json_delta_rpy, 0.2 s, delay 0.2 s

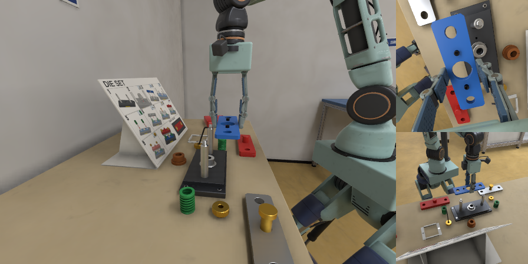R 453 12 158, 0 0 -100, 97 -24 0, 55. Base. Camera 565 467 272, -7 -95 -30, -100 7 -1

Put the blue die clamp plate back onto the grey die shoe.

{"arm": {"position": {"x": 12.6, "y": -3.3, "z": -5.9}, "grip": 0.33}}
